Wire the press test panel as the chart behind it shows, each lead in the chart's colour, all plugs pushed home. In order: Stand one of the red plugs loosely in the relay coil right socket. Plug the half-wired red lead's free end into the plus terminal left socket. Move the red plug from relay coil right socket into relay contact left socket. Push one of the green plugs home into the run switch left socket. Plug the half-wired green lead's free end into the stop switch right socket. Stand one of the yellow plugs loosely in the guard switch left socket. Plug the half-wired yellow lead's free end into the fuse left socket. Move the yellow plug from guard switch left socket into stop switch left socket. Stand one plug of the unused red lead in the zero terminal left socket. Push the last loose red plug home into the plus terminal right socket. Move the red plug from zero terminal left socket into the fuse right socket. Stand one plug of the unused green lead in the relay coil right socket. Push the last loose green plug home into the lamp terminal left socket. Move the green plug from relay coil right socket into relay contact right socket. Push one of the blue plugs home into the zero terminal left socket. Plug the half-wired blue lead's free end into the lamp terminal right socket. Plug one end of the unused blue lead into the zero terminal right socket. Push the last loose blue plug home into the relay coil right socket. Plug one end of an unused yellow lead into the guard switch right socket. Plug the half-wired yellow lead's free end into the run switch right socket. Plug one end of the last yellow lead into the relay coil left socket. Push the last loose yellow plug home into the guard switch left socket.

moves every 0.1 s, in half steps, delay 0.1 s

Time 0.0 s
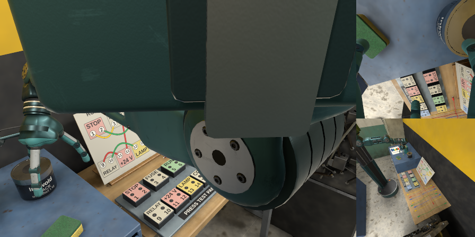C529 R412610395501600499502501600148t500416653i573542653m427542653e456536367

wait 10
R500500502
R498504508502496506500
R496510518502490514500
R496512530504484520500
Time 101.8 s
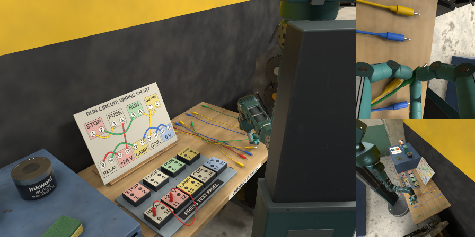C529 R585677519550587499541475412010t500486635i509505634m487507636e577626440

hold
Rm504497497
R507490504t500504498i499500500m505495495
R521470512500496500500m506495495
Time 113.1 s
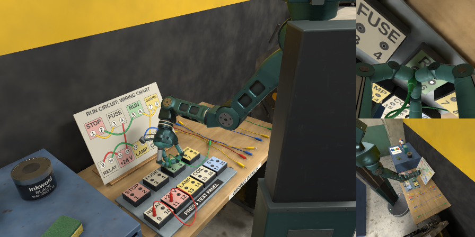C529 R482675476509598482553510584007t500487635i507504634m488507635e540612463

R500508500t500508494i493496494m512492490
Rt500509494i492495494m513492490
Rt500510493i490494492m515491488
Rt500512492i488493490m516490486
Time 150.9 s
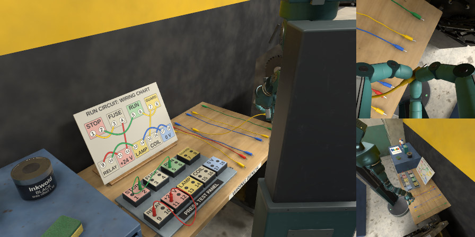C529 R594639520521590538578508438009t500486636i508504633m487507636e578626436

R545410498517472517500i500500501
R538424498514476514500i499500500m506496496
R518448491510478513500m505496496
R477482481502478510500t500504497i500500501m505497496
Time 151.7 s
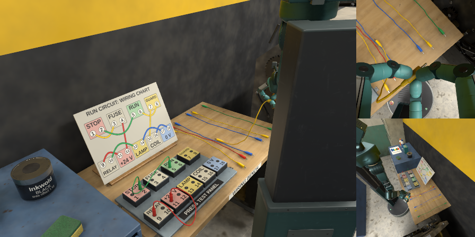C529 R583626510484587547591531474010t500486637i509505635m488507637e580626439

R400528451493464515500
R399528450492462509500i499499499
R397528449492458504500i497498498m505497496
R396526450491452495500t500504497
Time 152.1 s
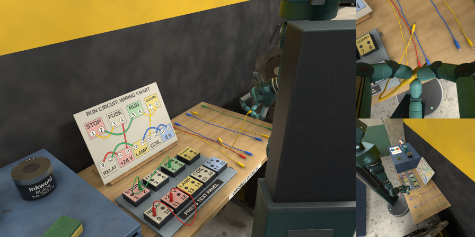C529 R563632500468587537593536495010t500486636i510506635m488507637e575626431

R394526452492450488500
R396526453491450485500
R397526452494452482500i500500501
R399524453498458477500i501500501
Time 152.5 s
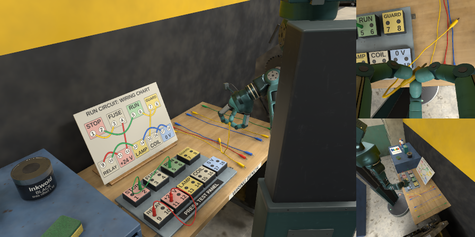C529 R538638487468593517591526532008t500486636i508504633m488507636e579625428

R400522454502462476500
R396524453502462473500
R392526452500462474500t500503498m504498497
R392528452498462477500
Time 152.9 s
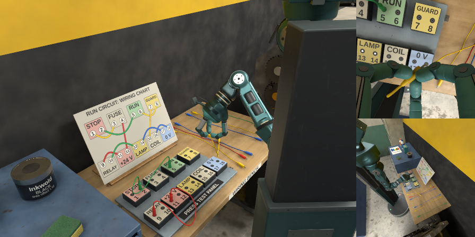C529 R516644475484598511581507558009t500486636i508505634m488507637e576626439

R398538454495462481500i501501501
R413560464493460484500
R434584474490462487500
R460598488492468491500
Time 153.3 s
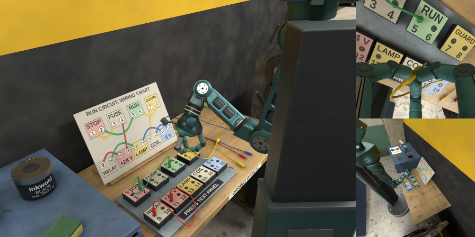C529 R498658466496600503561500579009t500486636i508505634m488507636e563624446

R484600500495476493500
R496584505497488497500t500504497m505498496
R498560506498496499500
R495530509i500499500
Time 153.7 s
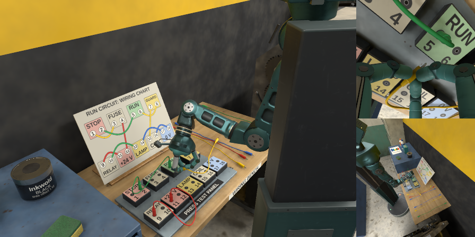C529 R496676466500600500552500586009t500486636i509505634m488507636e561624447

R494506513i499499500m506498496
R492490516t500503498i500500501m504498497
R492484516t500504497i499499500m506498496
R490484518t500506497i497498498m508496495
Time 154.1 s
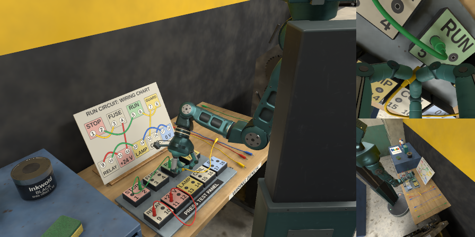C529 R494675469500600500552500586009t500486636i508505634m488507636e559623449

R489488520t500504498i499500499m505498497
R488492521m505498496
R490496518t500503498m506497496
R494498511m506497496
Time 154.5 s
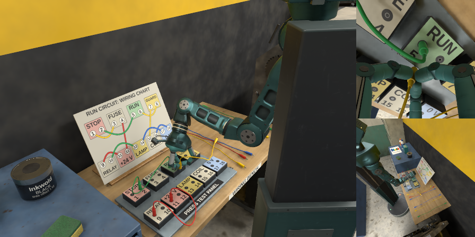C529 R492673473500600500552500586008t500486636i507504633m487507636e556622451

R499496502
R504490495t500505497i498499499m507496496
R505482491i497498498m508495495
R502472494500502500500t500506497
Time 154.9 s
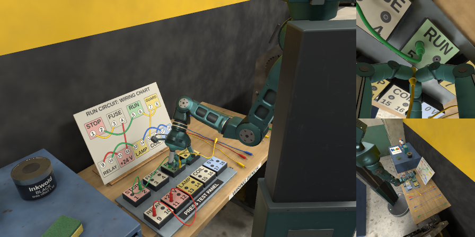C529 R492671473500600500552500585007t500487636i507504633m488507636e556622452

R501462498m508495495
R502450504500506500500
R504444514500508500500i497498498
R513460541500510500500
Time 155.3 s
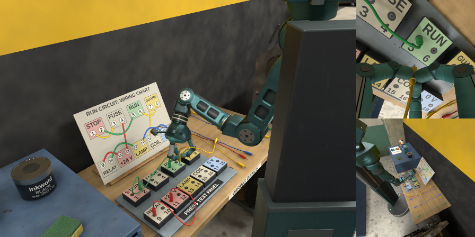C529 R493661474499600500555500583007t500487636i507504633m488507637e555621453

R521480569500510500500
R526492581498510499500
R526504578498510499500
R518528556501510498500
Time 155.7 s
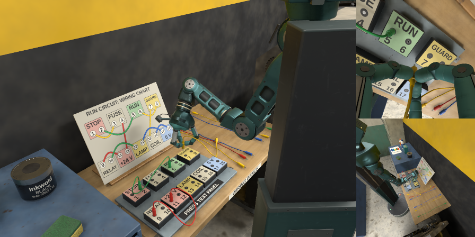C529 R498659490499600499562501579007t500487636i507504633m488507637e554619460

R509546530503510500500
R504546511t500507496m509495494
R502536501500504500500i495497497m510494493
R500520500t500506496i497498498m509495494
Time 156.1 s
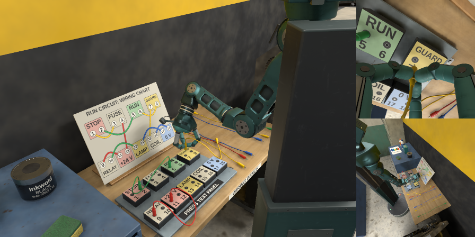C529 R499667494500600500565500576007t500487637i507504633m488507637e555619461

hold
hold
hold
hold
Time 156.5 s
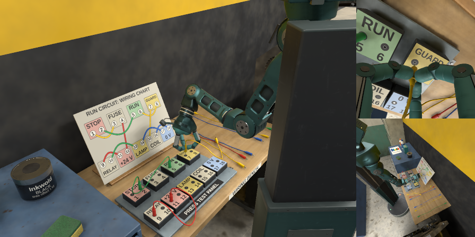C529 R499669494500600500566500575007t500487637i507504634m488507637e556620460

hold
R497506503496500499500t500507495i495497497m510494493
R495510506490500500500t500508495i495497496
R499508504m511494492
R503508500
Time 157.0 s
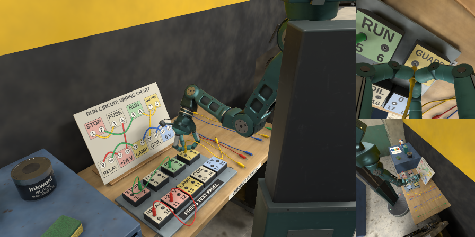C529 R498670495500600496566503575007t500487637i507504634m488507637e554619462

R504508498
R503508497
R501508498
R500508500
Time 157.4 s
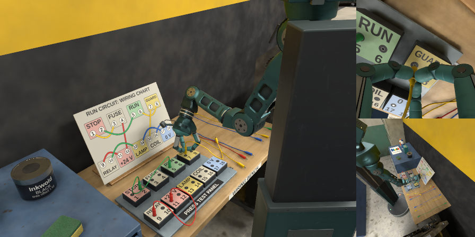C529 R499671495500600495566504575007t500487637i507504633m488507637e555619462

R500508500i494497496
R500508500t500509494i493496495m513493491
R500506500t500510493i492495494m514492490
Rt500511493m515492489
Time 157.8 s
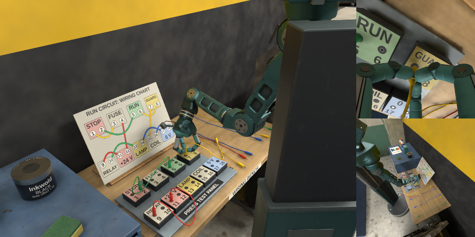C529 R499673495500600495566504575007t500487637i507504633m488507637e555619462

hold
hold
R500500500t500505497i495497497m508495495
R501498498t500499500i499500500m501500500
R501494498i501500500m499500500
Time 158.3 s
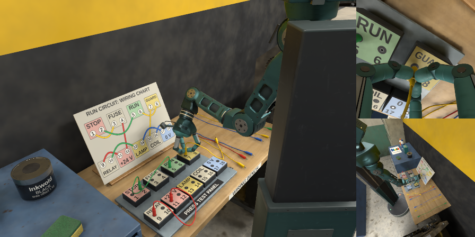C529 R499673495500600495566503575007t500487637i507504634m488507637e555619462

R501488498502500501500t500498500i502501500m498501500
R500468500503502503500t500498499i502501499m498501499
R501446498505504504500t500501499i500500499m501500499
R504420501511510506500t500496500i506504501m496502500
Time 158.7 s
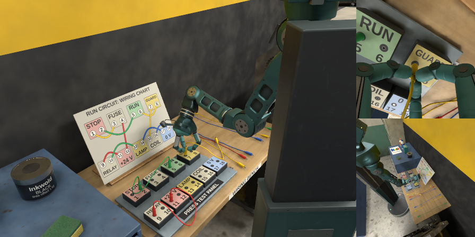C529 R499667495499600497567503574011t500484637i508505633m486508637e556619461

R512406507519516508500t500495500i508505502m496502500
R540424527525518508500i508504503
R569456552527520504500
R585494567527518502500
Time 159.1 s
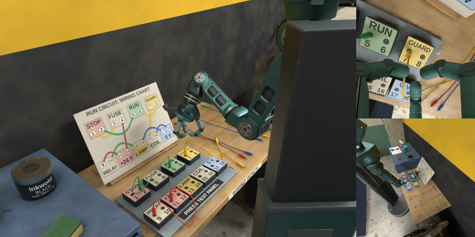C529 R505651499493599513575497566022t500480636i516509635m483510637e561622458

R588526570527516502500i501501501
R585546567527514499500
R582558565525512498500
R577566561525512498500
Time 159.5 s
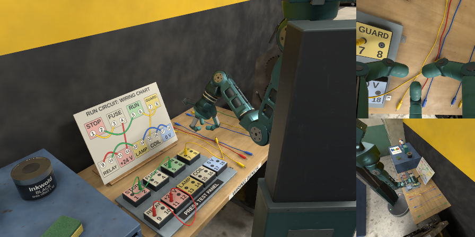C529 R523656515495594533582485555024t500479636i517510637m482510637e571624451

R572566554525512498500
R558556546523510498500
R546544535517506498500
R525526520
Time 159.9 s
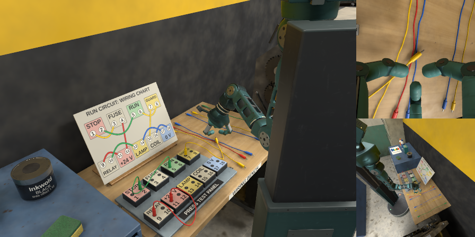C529 R538669527499588548586476545024t500479636i517510637m482510637e575625445

R506510505503502500500
hold
hold
R495516512501496498500
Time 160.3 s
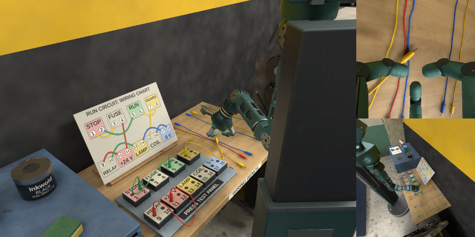C529 R540671528499586550586475544024t500479636i517510637m482510637e575626445

R491534521500492500500
R490544525500490500500
R491548521500492500500
R494544511500494500500
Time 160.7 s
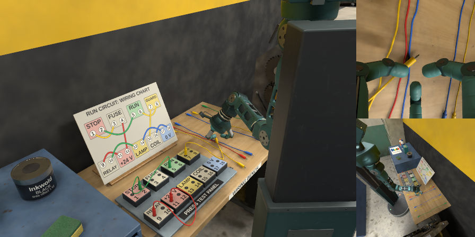C529 R538679533497586550584475548024t500479636i517510637m482510637e574625450

R497532503
R500520500500500500500
R500510500
R500504500
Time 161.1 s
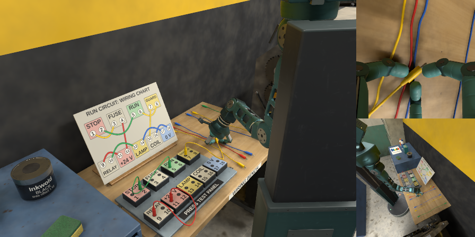C529 R537685533496586550583475550024t500479636i517510637m482510637e574625451

hold
Rt500503500i497499500m503498500
Rt500505500i495497500m504497500
Rt500505500
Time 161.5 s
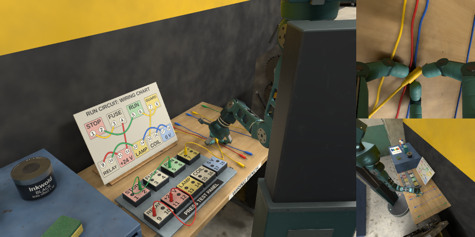C529 R537685533496586550583475550021t500481636i516509637m483510637e574625451

Rt500504500m504498500
Rt500501499i498499498m503498498
Rt500502498i495497497m505497497
Rt500502498m505497497
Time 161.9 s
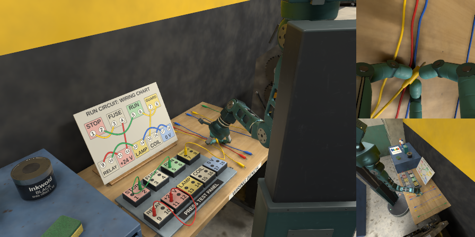C529 R537685533496586550583475550013t500485636i512507636m487508637e574625451

R500494500t500501499i498499499m503498498
R500488500t500502499i498499499m503498498
R500478500t500503499m504498498
R500470500i498499499m504498497
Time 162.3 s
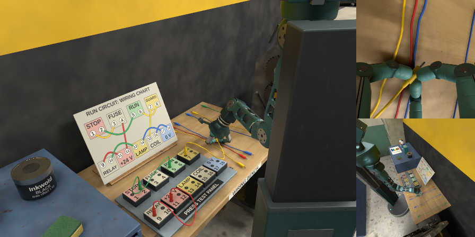C529 R537684533496586550583475550009t500485636i509505634m488507636e574625450

R500466500
R500466500t500503498
R500478500
hold
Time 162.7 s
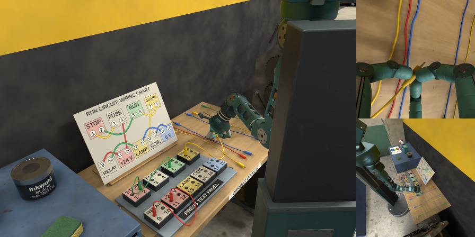C529 R537677533496586550583475550008t500486636i508505633m488507636e574625450

hold
hold
R487482481497496497500
R472462461494492498500i500500501m505497497
